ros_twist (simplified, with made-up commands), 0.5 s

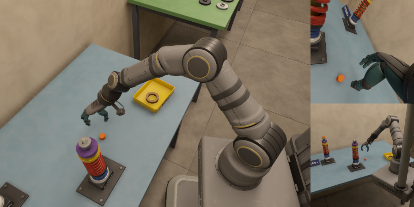R 567 -145 117, 0 0 -100, 96 30 0, 51, tips 12 8 104, 20 71 105, 5 71 105. Base. Camera 320 298 852, 4 -60 -80, -99 -11 4

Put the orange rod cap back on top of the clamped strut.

twist: {linear: {x: 0.000, y: -0.001, z: -0.092}, angular: {x: 0.00, y: 0.01, z: 0.07}}
gripper: {position: 0.051}
thumb: {thumb_x: 0.000, thumb_y: 0.000, thumb_z: 0.000}
index: {index_x: 0.000, index_y: 0.000, index_z: 0.000}
middle: {middle_x: 0.000, middle_y: 0.000, middle_z: 0.000}
cmd_vel: {linear: {x: 0.000, y: 0.000}, angular: {z: 0.000}}
